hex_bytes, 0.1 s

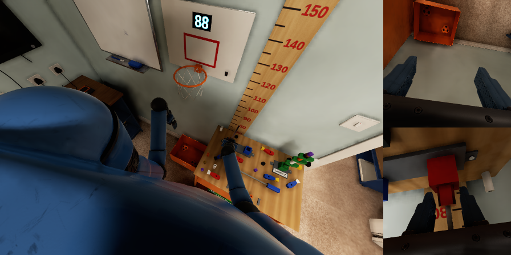R 286 857 420, 34 68 65, -89 1 46, 40. L -151 694 464, 3 98 18, -88 -6 46, 94. Base. Camera 1654, 0 85 53, 100 0 0

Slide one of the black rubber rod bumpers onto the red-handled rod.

8217E676C8008008009267667BB82681E7D486C6CF800800800
